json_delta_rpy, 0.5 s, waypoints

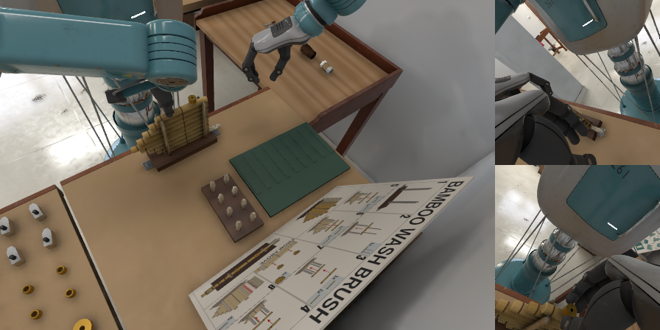R 396 -19 160, -1 1 -100, -96 29 1, 14, tips 15 32 123, 23 63 126, 7 60 124. L 445 199 182, 0 1 -100, 50 87 0, 24, tips 15 -28 124, 24 -66 125, 6 -66 125. Base. Camera 802 -163 586, -39 39 -84, 60 80 9

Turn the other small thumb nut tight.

{"right": {"position": {"x": 0.6, "y": 1.0, "z": -0.8}, "rotation": {"roll": -0.5, "pitch": -0.3, "yaw": 51.3}, "grip": 0.11, "thumb": {"thumb_x": 1.0, "thumb_y": 2.2, "thumb_z": -0.1}, "index": {"index_x": 1.4, "index_y": -4.0, "index_z": -0.2}, "middle": {"middle_x": 0.0, "middle_y": -1.5, "middle_z": -0.1}}, "left": {"position": {"x": -0.1, "y": -0.2, "z": 0.1}, "thumb": {"thumb_x": 0.3, "thumb_y": -0.3, "thumb_z": 0.0}, "index": {"index_x": 0.0, "index_y": 0.8, "index_z": 0.0}, "middle": {"middle_x": 0.0, "middle_y": 0.3, "middle_z": 0.0}}, "base": {"forward": -0.1, "left": 0.0, "turn_left": 0.0}}
